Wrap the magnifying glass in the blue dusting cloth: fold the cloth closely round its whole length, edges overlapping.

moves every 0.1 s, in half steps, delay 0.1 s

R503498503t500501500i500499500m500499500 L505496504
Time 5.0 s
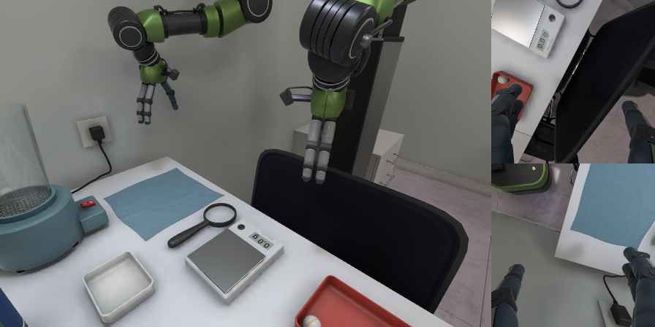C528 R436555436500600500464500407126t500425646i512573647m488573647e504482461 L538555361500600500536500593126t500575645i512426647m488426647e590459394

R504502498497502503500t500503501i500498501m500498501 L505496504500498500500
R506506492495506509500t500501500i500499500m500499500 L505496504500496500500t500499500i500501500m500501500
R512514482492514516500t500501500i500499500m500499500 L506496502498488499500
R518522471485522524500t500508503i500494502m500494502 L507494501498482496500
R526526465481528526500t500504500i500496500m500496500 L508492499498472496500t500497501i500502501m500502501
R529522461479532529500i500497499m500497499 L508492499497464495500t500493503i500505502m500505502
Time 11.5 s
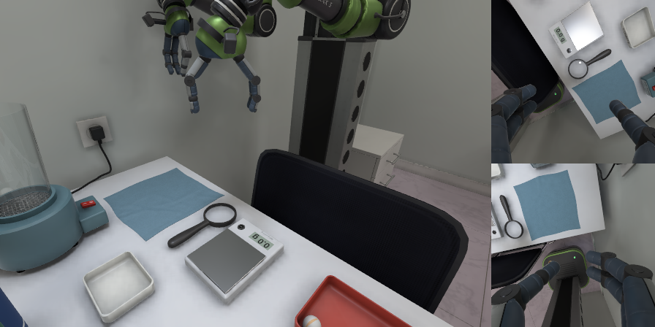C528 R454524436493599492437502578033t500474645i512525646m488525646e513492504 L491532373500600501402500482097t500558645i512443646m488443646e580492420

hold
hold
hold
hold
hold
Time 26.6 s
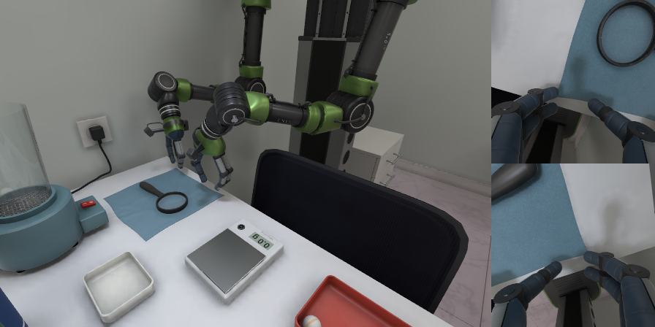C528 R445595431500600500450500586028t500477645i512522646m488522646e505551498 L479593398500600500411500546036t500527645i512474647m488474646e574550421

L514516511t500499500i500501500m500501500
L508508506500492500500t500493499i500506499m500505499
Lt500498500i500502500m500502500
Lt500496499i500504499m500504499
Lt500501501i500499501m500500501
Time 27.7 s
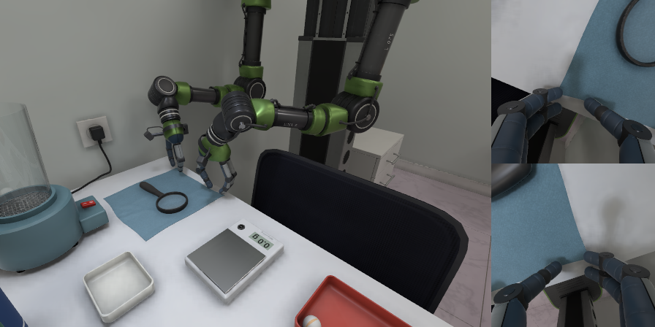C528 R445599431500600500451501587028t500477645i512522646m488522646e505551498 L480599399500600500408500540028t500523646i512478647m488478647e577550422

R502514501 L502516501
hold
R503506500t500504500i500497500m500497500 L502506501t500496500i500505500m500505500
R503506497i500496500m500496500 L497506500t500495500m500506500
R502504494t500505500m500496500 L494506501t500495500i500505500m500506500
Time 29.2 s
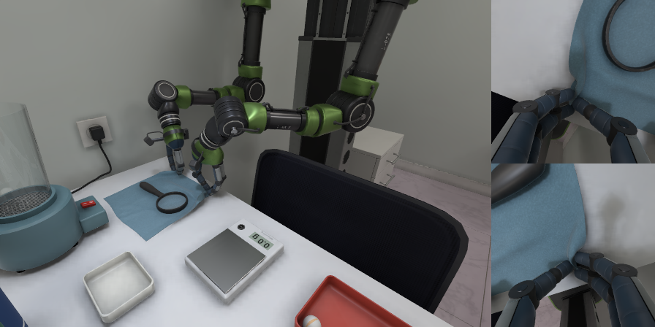C528 R446600426500600499450501587000t500492645i512510646m488507647e503551497 L475601400499600500408499539000t500508645i512494646m488497647e573549421

Rt500505500i500495500m500494499 Lt500496500i500504500
R502504501t500505500i500495500m500494499 Lt500495500i500501500
R502498501t500500499i500494500 L503500500t500495498i500504498m500505498
R500490503t500500499i500493499 L503492500t500487493i500512495m500512494
R498480499t500504498i500497498m500496498 L501480496t500479487i500519491m500518490
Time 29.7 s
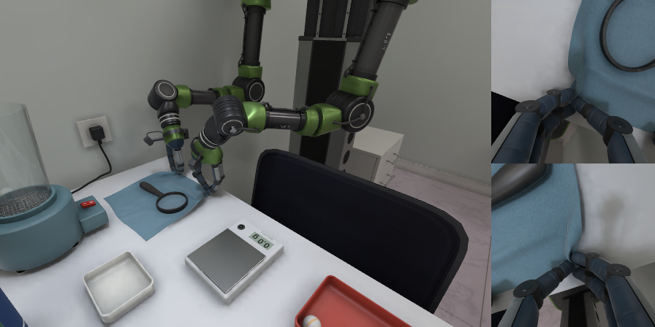C528 R446600426500600499450501587000t500492646i512505648m488504648e503551497 L475600400500600501408499540000t500506646i512494647m488499647e573549421

R497470495t500513495i500493496m500491496 L498470496t500477486i500521490m500519490
R494468492t500522489i500486492m500485492 L495468493i500520490
R492474491t500526485i500481490m500480489 L494472492
R494482492m500482490 L494482492
Rt500523486m500485491
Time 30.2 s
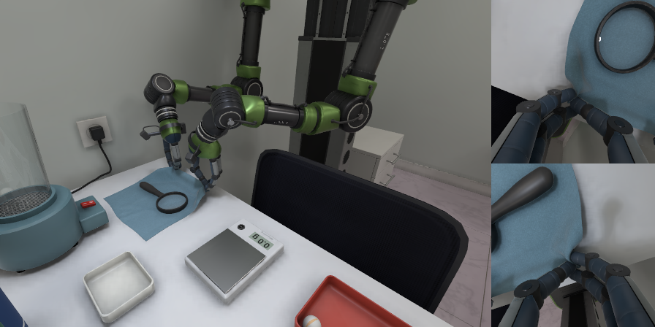C528 R444594424500600499451501587000t500496645i512506647m488499646e501551495 L473594398500600500408499539000t500505645i512494647m488502646e571549420

hold
hold
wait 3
R502500501
hold
hold
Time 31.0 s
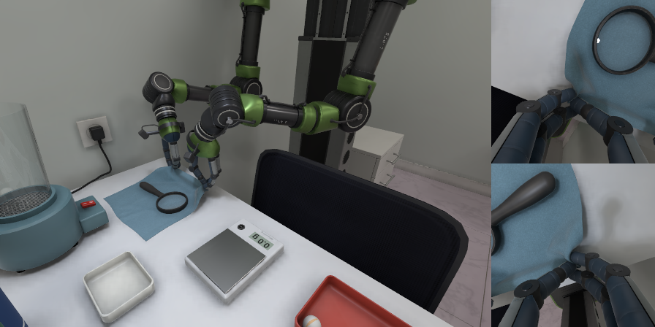C528 R444594424500600500450501587000t500496645i512506647m488499645e501551495 L473594398500600501408499539000t500505645i512494647m488502646e571549420

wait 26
R495494493505502497500 L495494493504498498500
R487488484511508493500 L489490486509492495500
R474480469516514490500 L477484471516486490500
R464476458521518486500 L468482461523482488500
R457478452525520485500 L461482456527480486500
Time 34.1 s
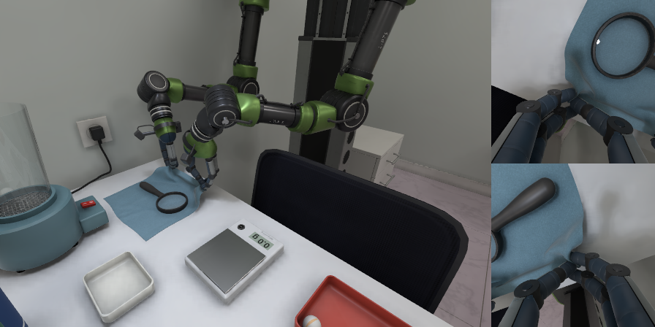C528 R441592421505600506455497589000t500496645i512506647m488499645e494549488 L471593395503600507406501535000t500505645i512494647m488502646e564546416

R455484451527522483500 L461488453527478486500
R457494452527522483500 L461496456527478486500
R460502454525520485500 L464502455524478486500
R463510457523518488500 L466510459523480488500
R466518462520516488500 L469516462522484489500
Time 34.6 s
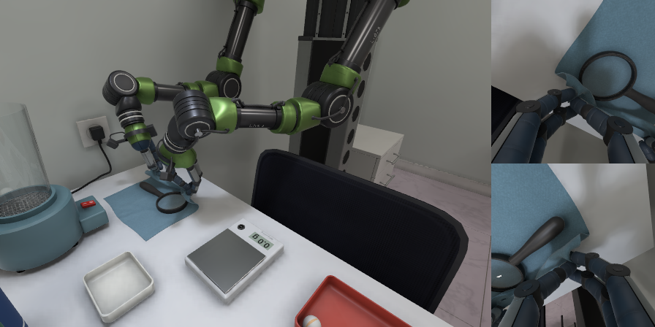C528 R431591410521594526469482593000t500496645i512506647m488499645e477541471 L461592385512595530402506518000t500505645i512494647m488502646e549539405

R473520470516514490500 L474520469518486491500
R479518478512512492500t500522487i500481490m500486492 L482518475513488493500t500479487
R486510489t500514491i500488493m500493495 L493512484t500486492i500512493m500508494
R491504498t500498498i500501498m500507500 L503504490t500502498i500499498m500493499
R496500505t500487500i500509499m500516501 Lt500512501i500490500m500485501
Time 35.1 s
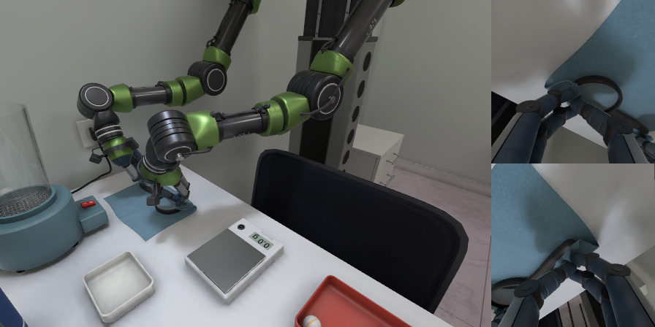C528 R426595405529590532475475594000t500495644i512507646m488502645e469534464 L457596379514591540401510512000t500505644i512494646m488499646e542532399

Rt500485501i500511500m500514501 Lt500514501i500488500m500487500
Rt500487502i500510501m500511501 Lt500512501m500488501
Rt500495501i500505501 Lt500505500i500495500
Rt500499500i500501500 Lt500501500i500499500
Rt500501500
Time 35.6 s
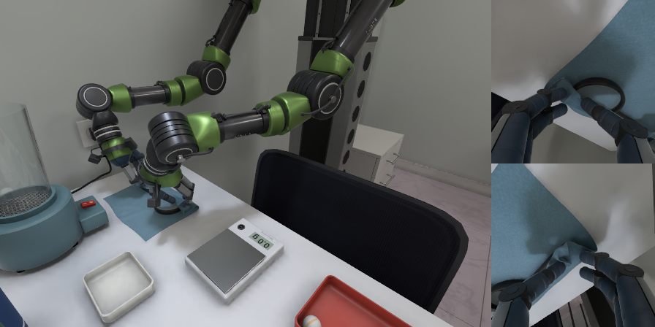C528 R426595406528591531475475594018t500481645i512517647m488516646e469534464 L458596379514591540401510512019t500519645i512483646m488484646e542533399

hold
R503496500m500501500 Lm500499500
R500492497497494503500t500499500 L500500497498506506500
R495486491492488506500t500498500i500502500m500502500 L494500492494512511500t500502500i500498500m500497500
R487478484486476511500 L487502484486522520500
R481474476479466516500t500498500i500502500m500502500 L479502475480532528500i500498500
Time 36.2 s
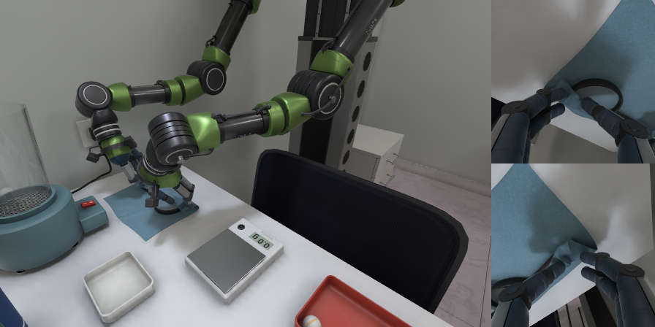C528 R425593404523593529470478593020t500480645i512518646m488518646e469534464 L456596378511593536402505518022t500520645i512482646m488481646e542533398

R473474473475458518500 L472500467475540534500
R468480469472454519500t500498500i500502500m500502500 L469498462474542535500i500499500
R461488466471452520500 L467494458470544530500
R457494467470452522500t500498500i500502500m500502500 L470490455467546525500
R455498466470452522500 L473486455462546518500
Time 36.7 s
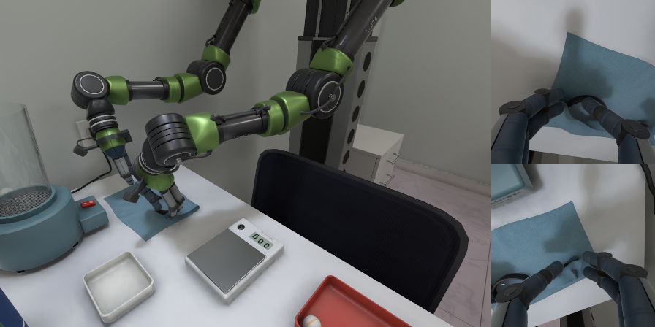C528 R417590397502599514442490581025t500478645i512521646m488520646e469533463 L449596369497599515413490548023t500521645i512480646m488481646e540531397

R457500467471454520500 L477484455461546513500t500502500i500499500m500498500
R458510466472454521500i500501500m500501500 L474488456461546510500
R461522468474456520500 L471494453462544508500t500502500i500498500m500498500
R470528473479464516500 L472502459468536508500
R480526481483476512500 L477506468477526507500
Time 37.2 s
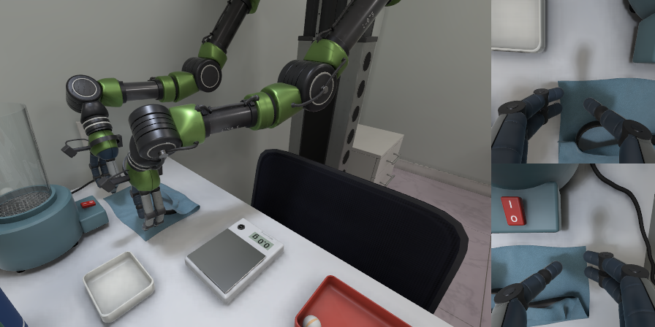C528 R407593389486599491419494559027t500477645i512522647m488522646e465531462 L443595358490599489434502576027t500523645i512479647m488479647e534525394

R492516491 L485504483
R498506496495494503500
hold
hold
hold
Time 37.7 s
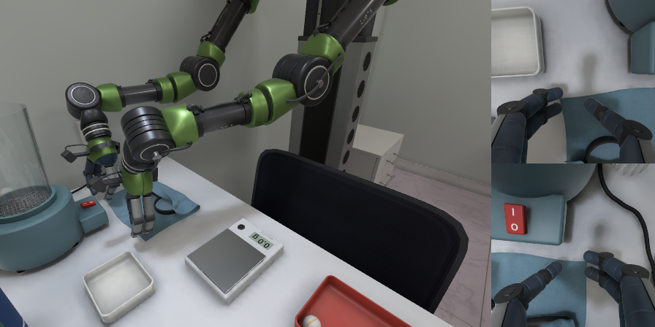C528 R405595388484598486416494554027t500477645i512522647m488522646e464530462 L441595356487598484439505579028t500523645i512478647m488478647e533523393

R512490510505504497500t500499500i500501500m500501500
R525480520509508495500t500496500i500503500m500504500 L503498500
R546468535517516488500i500503500m500503500
R566460546523522485500t500496500i500504500m500504500
R585462551527524483500i500503500
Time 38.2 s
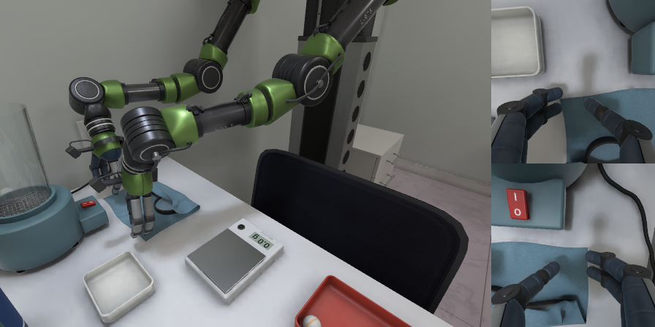C528 R412591393489599495420494560035t500473645i512525647m488525647e468534464 L441595356487598484439505579028t500523645i512478647m488478647e533523393

R601472551528526481500t500496500i500504500m500504500
R612486550529526480500t500497500
R616498545528524481500i500503500m500503500
R599518537524520483500t500499500
R575536525517514488500
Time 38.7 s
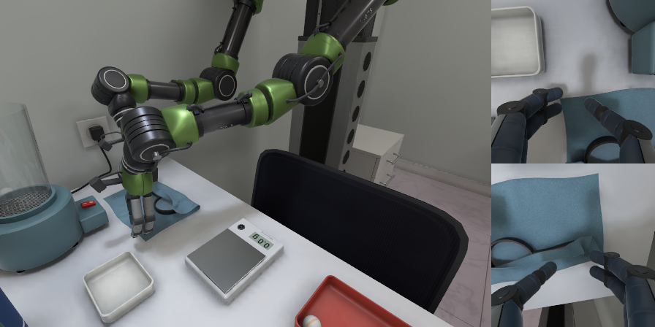C528 R435589404503599516432490572043t500470645i512530647m488530647e480541470 L441595356487598484439505579028t500523645i512478647m488478647e532523393

R536544509511508493500
R508542494505504497500
R487524481
R477508474
R473492470
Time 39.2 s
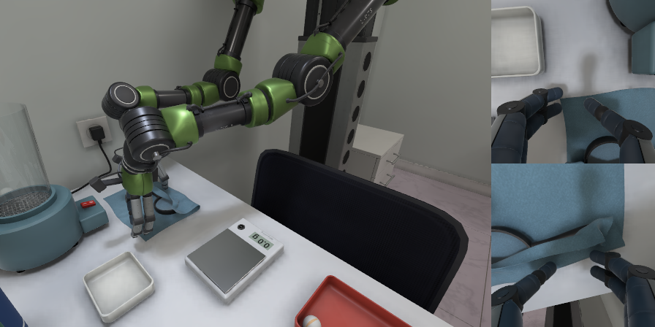C528 R436596402507598521434489574043t500469645i512530647m488530647e479540468 L441595355487598484439505579028t500523645i512478647m488478647e532523393

R473488470
R471492472
R469500472
R465504474
R458502476496496502500t500503500i500497500m500497500
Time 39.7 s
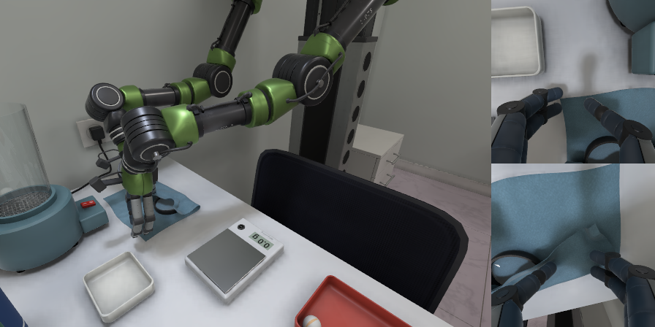C528 R430595396507598521434489574043t500469645i512530647m488530647e473535461 L441595356487598484439505579028t500523645i512478647m488478647e533523393

R447494486488488508500t500504499i500497499m500497499
R437488492477482515500t500503500i500497500m500497500
R431486496472476519500t500503500i500497500m500497500
R431488493471474520500t500509498i500493499m500493499
R435494485470474522500t500501500i500499500m500499500
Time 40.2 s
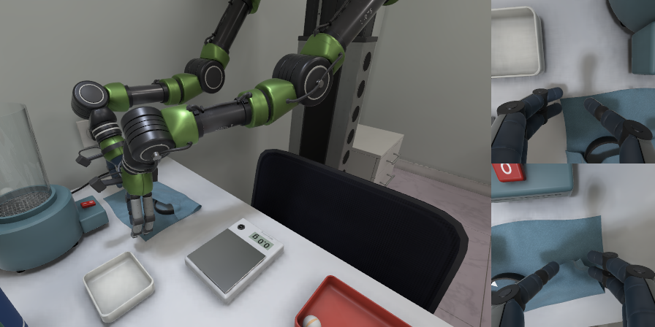C528 R416594393496600506425493566032t500475645i512525646m488525646e468532461 L441595356487598484439505579028t500523645i512478647m488478647e533523393

R441502478471474520500t500506499i500495499m500495499
R454506478475478518500t500499502i500499501m500499501
R465508482480482515500t500503500i500497500m500497500
R480504489t500498501i500500501m500500501
R492500494493494505500
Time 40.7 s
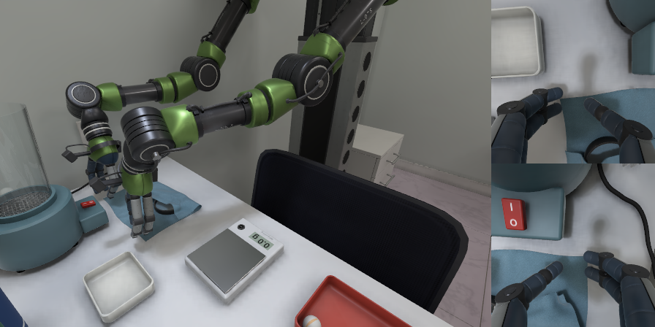C528 R406595388485598488417494555026t500479645i512522646m488522646e464530462 L441595355487598484439505579028t500523645i512478647m488478647e533523393

hold
hold
hold
R505508504 L503508503500502500500
R505516507 L503516505
R506524508 L504522508
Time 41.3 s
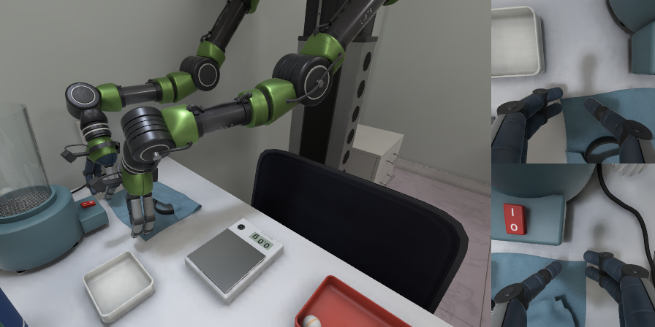C528 R405596388484598486416494554028t500477646i512522647m488522647e464530462 L441596356487598484439505579028t500523645i512478647m488478647e532523393

R505524507498502499500 L502522507497500500500
R503520505 L503518505
R503514503 L503514503
L503508503500500500500
Rt500504500i500495500m500495500 Lt500497500i500504500m500504500
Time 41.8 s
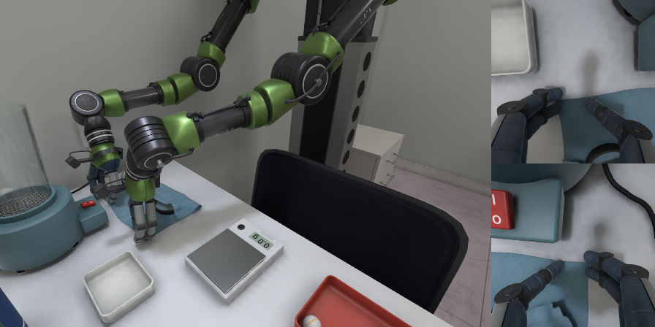C528 R406600389485598486417495555028t500477645i512522647m488522647e464530462 L441600357487598483439506579027t500523645i512478647m488478646e531522393

R506506502t500505500i500494500 L502504504t500496500i500505500m500505500
R510506500t500505500i500494500m500495500 L502504507i500505500
R513506500t500505500i500494500m500495500 L501506508t500496500i500505500m500504500
R513506500t500505500i500494500m500495500 L501504511t500496500i500505500m500504500
R513506500t500505500i500494499 L503504513i500505500
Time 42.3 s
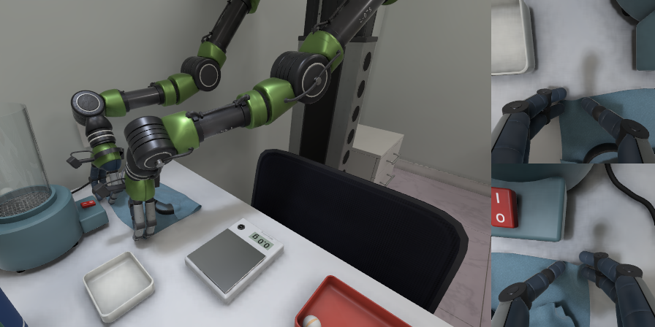C528 R407600388485598486417495555015t500483645i512515647m488516646e465531463 L440600358487598483440506579018t500518645i512484647m488483646e531522394

R514506501t500505500i500494499m500496500 L503504513t500496501i500505500m500504501
R514506501t500505500i500495500m500496501 L503504513i500505500
R514506501t500505500i500495500 L501504514t500496500i500505500m500504500
R513506500t500505500i500495500m500497501 L501506514t500495500i500505500m500505500
R514506499t500505500i500495500m500496501 L500506513t500495500i500505500
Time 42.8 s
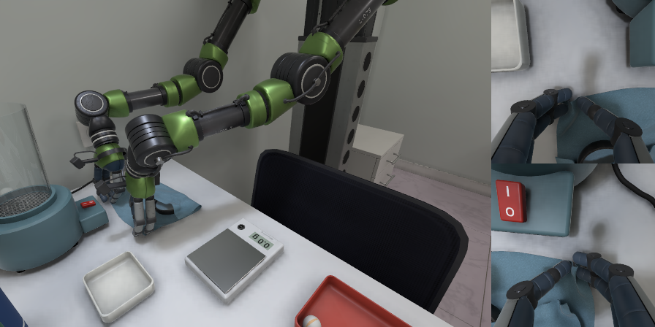C528 R409600388484598486417495555001t500490645i512507647m488510646e467532463 L440600360487598483440506579006t500513645i512492647m488488646e531523395

Rt500505500i500495500 Lt500495500i500505500m500504501
Rt500505500i500495500m500496500 Lt500495500i500505500m500504501
Rt500506500m500495500 Lt500495500i500505500m500504501
R506506502i500497499m500495500 L505504504t500495500m500505501
R504500501t500510495i500491496m500493497 L505498504t500494499m500505500
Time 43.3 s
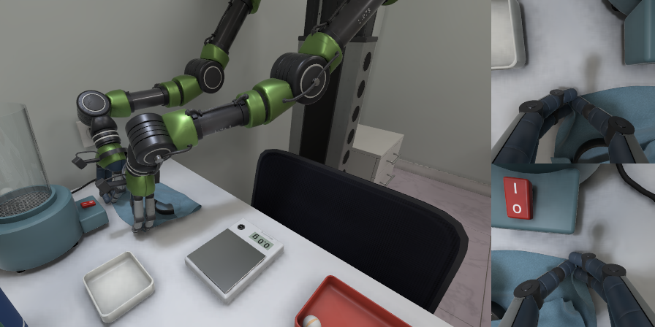C528 R410600388484598486417495555000t500494647i512503648m488507647e467533463 L439600361487598483440506579000t500507646i512497648m488493647e531523396

R506492502t500519489i500485492m500486493 L505492504t500497498m500502499
R506482505t500526484i500480489m500480490 L506482505t500488494i500509495m500509496
R509470508 L508470506t500480489i500516492m500515493
R511466512t500524485 L512466510i500515492m500516493
R514470511 L514472511t500487494i500509496m500511496
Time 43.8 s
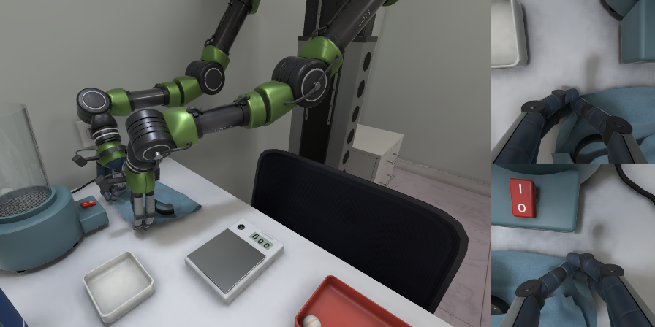C528 R411596389485598486417495555000t500496646i512499646m488507647e469535465 L440596362487598483440506579000t500505646i512500647m488493647e534526397

R511482509 L511482509
Lm500510495
hold
hold
hold
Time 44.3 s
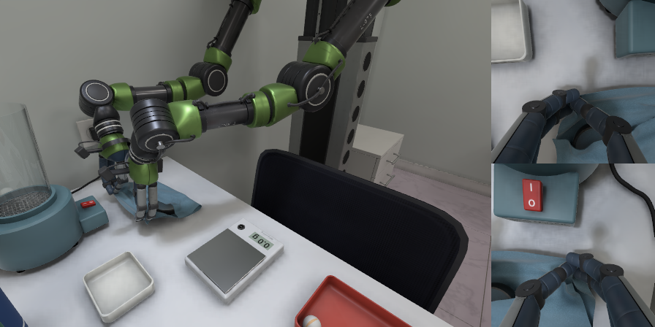C528 R412594390485598486417495555000t500496646i512499646m488507647e470535466 L441594363487598483440506579000t500505646i512500647m488493647e535528398

hold
Lt500488494
R506494505500496503500 L506496505497502503500
R514488514497492507500 L513492513492506504500
R525480526490486515500 L524486525485512509500
R538476542487480523500 L535482536477518512500
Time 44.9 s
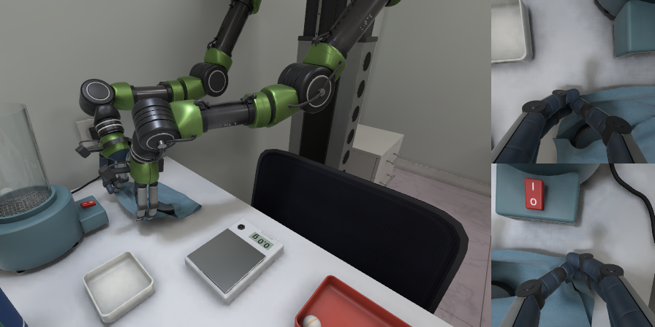C528 R413593391483597484415493553000t500496646i512499646m488507647e473538469 L442594364486597481441507581000t500505646i512500647m488493647e539531401

R546478551483476527500 L545484547472522516500
R551486554482474529500 L549490550469524516500t500486493i500511495m500513495
R551498554482474529500 L548500549469522516500t500483491i500512493m500514493
R546510551483476527500 L543510545472522516500t500481489i500514492m500516492
R540516543485478524500 L538516539476518514500t500479488i500515491m500518491
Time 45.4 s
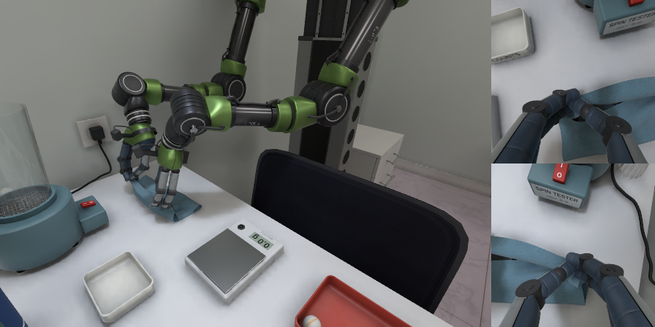C528 R423590401468589467409482538000t500496646i512499646m488507647e491548485 L451591374470589465453519586000t500504646i512500647m488493647e557544413

R533518535489482520500 L533520532480516509500t500485492i500511494m500513494
R523514526493488515500t500520488i500486492m500483492 L524516522487510507500t500487493i500508495m500511495
R512508517t500507494i500498496m500494496 L514510511492506504500t500498497i500498498m500503497
R502504510497498503500t500491499i500511500m500505499 L509502502t500509499i500489500m500493499
R496500505t500486500i500515500m500510500 L508500496t500513501i500484501m500490500
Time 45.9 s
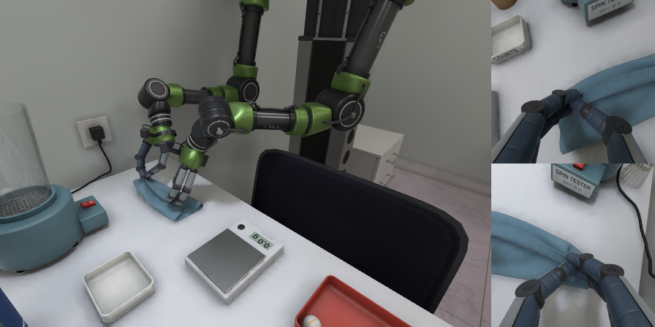C528 R428593408462582458409473530000t500494644i512502645m488507645e499550492 L456594379462582457460527588000t500506644i512497645m488492646e565547417

R497494503501502496500t500485501i500514501m500511501 L507496495504498498500t500514501m500489500
R500484503503506490500t500491501i500510501m500507501 L504486498511494499500t500507501m500494501
R502474501507514482500t500498501i500505501 L503476500521488496500m500498500
R500464500510520475500t500501500 L503468500529484496500
R498462496512524469500t500501500m500499500 L499464494536480493500
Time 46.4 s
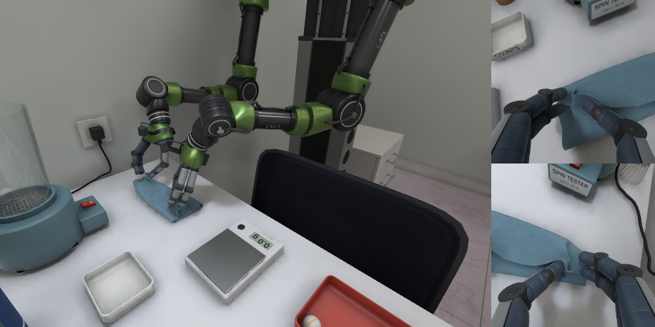C528 R427590408467587463409480536018t500481646i512517647m488517646e496550490 L457592378465587464456519588019t500519646i512483647m488483647e564547416

R494466488513526464500 L495468491541478494500
R488474480513526464500i500501500m500501500 L491478485542478493500
R483482473512526463500m500501500 L486486479542478493500
R480490468512526463500t500499500 L483492473539478493500i500499500
R480496468513526464500 L483498471539478493500
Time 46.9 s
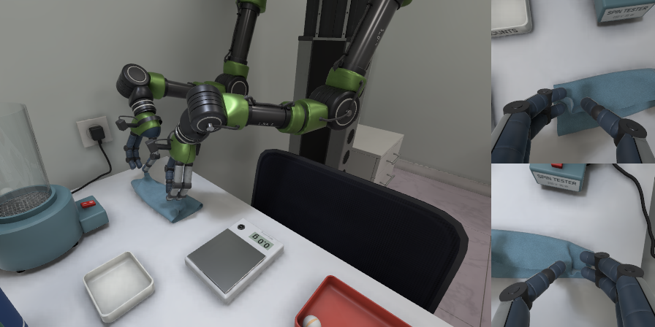C528 R425585405483595475414498551019t500482646i512517647m488518646e484545481 L455587376473595485443497582019t500518646i512483647m488483646e555542408

R483510471511524470500 L483508471538478495500
R486532476508518478500 L484518472535480495500
R501546496503510487500 L493534484527486496500
R520542519 L504548501
R540530543 L521546522
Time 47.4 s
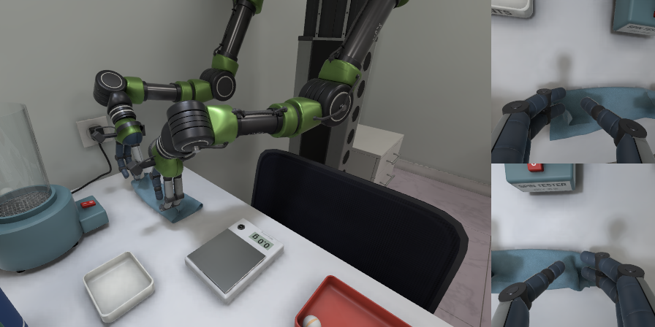C528 R422591400499599483422510562020t500481646i512518647m488518646e478542476 L451592371478597506432480570019t500518646i512482647m488483646e549538401

R551520554500500500500 L538530542
R551518554 L550510553
R546524548 L556500558
R538526542 L551492552
R535518536 L541484541
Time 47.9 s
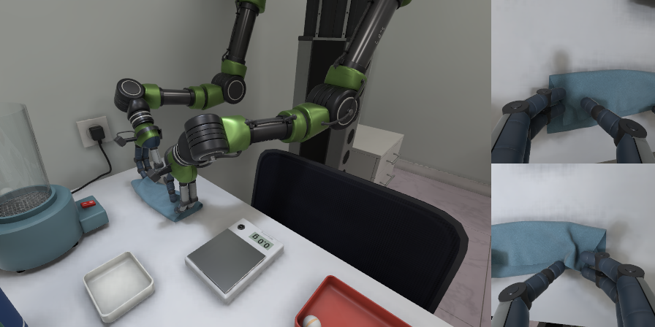C528 R432596411499599483423510562020t500481646i512518647m488518646e488547485 L460596380478597507431480570019t500518646i512482647m488483646e560544409

R526508529 L527482530
hold
R508498506 L506494508
hold
L503498500
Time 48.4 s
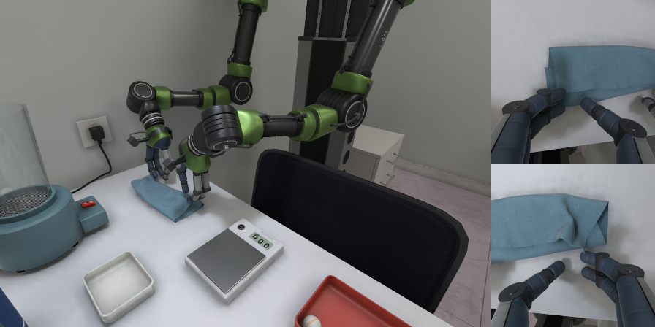C528 R436598415499599483423510562020t500481646i512518647m488518646e492549488 L464594385478597507431480570019t500518646i512482647m488483646e564546412

hold
R503492505499500502500t500499500i500502500m500502500 L506492502497498500500t500502499i500498499m500498500
R507480511498502506500 L511482506493498499500t500502499
R511456522496502512500t500495500i500505500m500505500 L520462514484498500500t500505500i500495500m500495500
R519428534493502518500 L532438521475496503500
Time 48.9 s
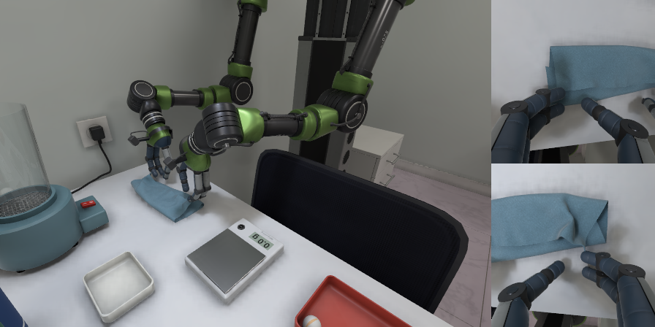C528 R436596416497598482423509563022t500480646i512519647m488519647e494549490 L465592386478598504431482570022t500520645i512481646m488481646e566547413

R523408545491502524500t500493500i500507500m500507500 L543420527466494503500t500507500i500493500m500493500
R526398550490504525500i500505500m500505500 L547414531462494503500t500505500i500495500
R523408545491504524500t500496500i500505500m500505500 L544422528466494501500t500505500i500495500m500495500
R518430532493502518500 L532440521474496500500
R510456519496502512500 L521462512484498500500
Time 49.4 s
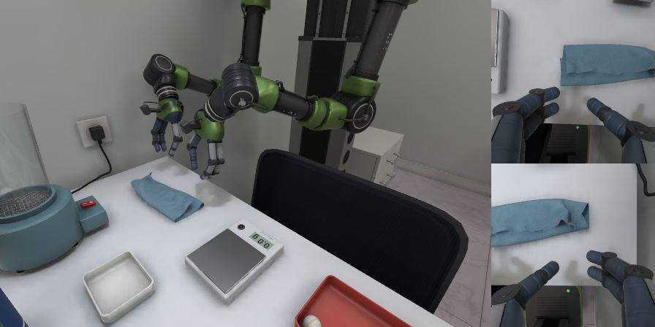C528 R441577425480595476423500564038t500472646i512527647m488527647e505551498 L474576391477595480428497570038t500528645i512473647m488473647e576550421

R505478509
hold
hold
hold
L502498501
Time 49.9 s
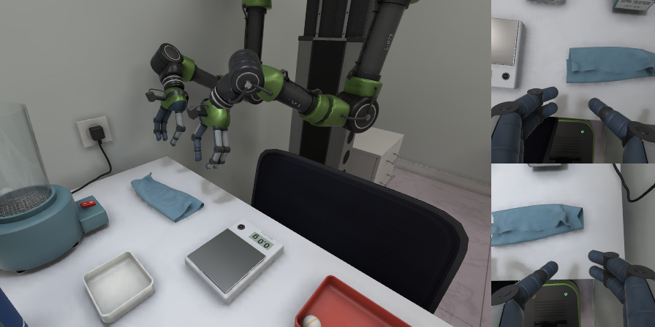C528 R441573427477594475424499565040t500471646i512528647m488528647e506551499 L475573391477594475428501569040t500529645i512472647m488472647e577550422

hold
hold
hold
hold
hold
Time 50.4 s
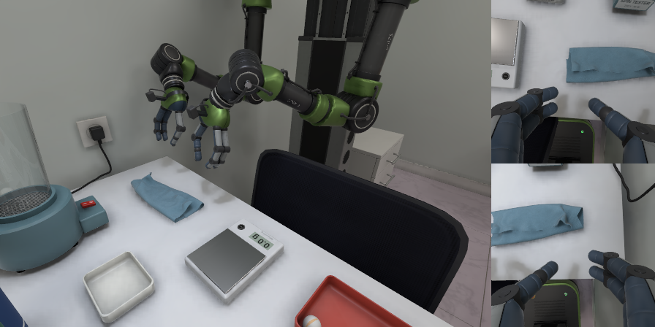C528 R441573427477594475424499565040t500471646i512528647m488528647e506551499 L475573392477594475428501569040t500529645i512472647m488472647e577550422

hold
hold
hold
hold
hold
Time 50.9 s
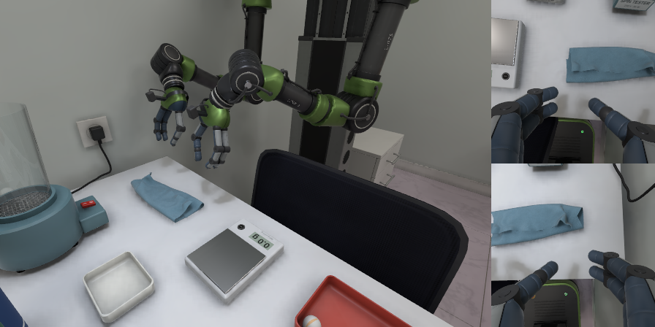C528 R441573427477594475424499565040t500471646i512528647m488528647e506551499 L475573392477594475428501569040t500529645i512472647m488472647e577550422

done
